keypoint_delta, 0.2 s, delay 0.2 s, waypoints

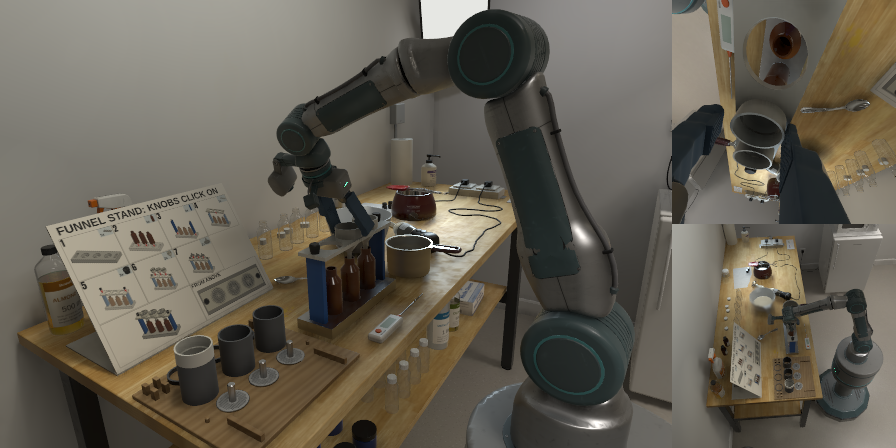R -8 291 944, 24 89 38, -83 -2 55, 70. Base. Camera 484, -1 29 96, 100 4 0

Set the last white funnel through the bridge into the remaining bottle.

R495484496499500500499500500 B500501500
